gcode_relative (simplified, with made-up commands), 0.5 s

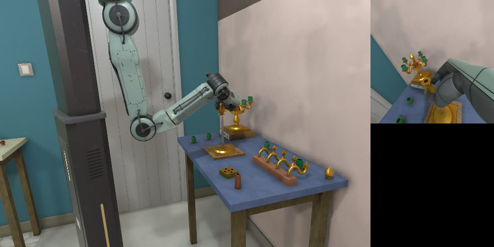R 548 -31 250, 21 74 -64, 96 -29 -1, 14, tips 20 36 148, 20 84 150, 8 54 75, -13 51 68. Base. Camera -294 -857 470, 58 78 -25, 80 -60 -5

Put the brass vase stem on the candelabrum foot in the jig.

G91 G1 X2.1 Y0.7 Z-9.3 A0.1 B-0.4 C-0.2 S0.6
